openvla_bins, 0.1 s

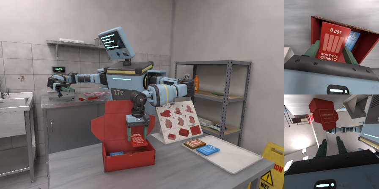R -501 -28 1142, 85 30 -43, 47 -9 88, 31. L -27 225 841, -3 99 16, -96 2 -29, 73. Base. Camera 480, 3 -99 -16

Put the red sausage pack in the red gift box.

128 128 128 128 128 128 71 127 133 133 128 128 128 164 128 128 128
